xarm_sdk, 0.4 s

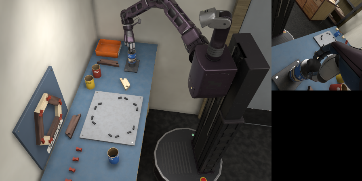R 404 -403 158, 0 0 -100, -10 99 0, 34, tips 11 16 104, 20 62 105, 5 63 105, -8 36 47, -18 35 43. Base. Camera 432 794 1165, -3 -64 -77, -100 5 0
arm.set_servo_cartesian([403.7, -403.2, 158.2, 179.8, 0.1, -174.1])
arm.set_gripper_position(357)
arm.move_thumb(11.0, 15.9, 104.5)
arm.move_index(20.3, 62.2, 105.3)
arm.move_middle(5.2, 62.5, 105.3)
arm.move_ring(-8.0, 35.5, 47.3)
arm.move_little(-18.1, 34.6, 43.2)
base.move(0.0, 0.0, 0.0)

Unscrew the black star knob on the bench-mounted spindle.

arm.set_servo_cartesian([403.6, -402.5, 158.5, 179.9, 0.0, -211.8])
arm.set_gripper_position(479)
arm.move_thumb(12.9, 9.9, 104.4)
arm.move_index(20.3, 67.7, 105.3)
arm.move_middle(5.4, 68.7, 105.3)
arm.move_ring(-8.0, 34.5, 52.3)
arm.move_little(-18.1, 33.6, 47.2)
base.move(0.1, -0.2, 0.0)
